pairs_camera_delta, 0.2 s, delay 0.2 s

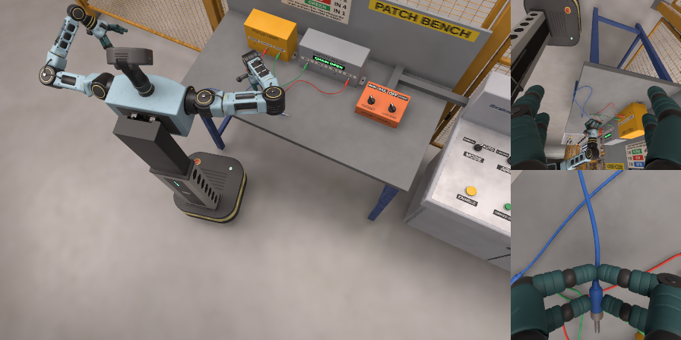R 7 -429 1941, 12 34 93, -41 -84 35, 0, tips 19 -6 110, 19 8 109, -19 12 109, -19 -12 109. L -662 -621 1854, 61 36 71, 20 -93 30, 112, tips 19 66 131, 19 -66 131, -19 -66 131, -19 66 131. Base. Camera 2659, -12 -33 -94

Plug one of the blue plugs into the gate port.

R: position x=-42 y=-97 z=+45 rotation rx=-1.8 ry=-7.3 rz=-20.8 thumb thumb_x=+0 thumb_y=+5 thumb_z=-4 index index_x=+0 index_y=-8 index_z=-6 middle middle_x=+0 middle_y=-8 middle_z=-5 ring ring_x=+0 ring_y=+7 ring_z=-5 | L: position x=+0 y=+0 z=+0 rotation rx=-0.1 ry=+0.1 rz=+0.0 thumb thumb_x=+0 thumb_y=+0 thumb_z=+0 index index_x=+0 index_y=+0 index_z=+0 middle middle_x=+0 middle_y=+0 middle_z=+0 ring ring_x=+0 ring_y=+0 ring_z=+0 | base forward=+0 left=+0 turn_left=+0.0
